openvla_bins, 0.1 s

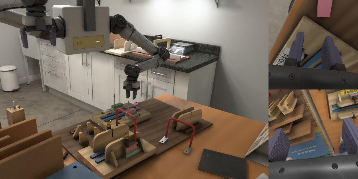R -367 -179 939, -3 93 36, 80 -20 56, 94. L -19 44 1558, -3 93 35, 92 17 -37, 33. Base. Camera 698, 3 -93 -36

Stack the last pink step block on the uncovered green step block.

128 128 128 128 128 128 255 135 134 139 137 118 122 89 128 128 128
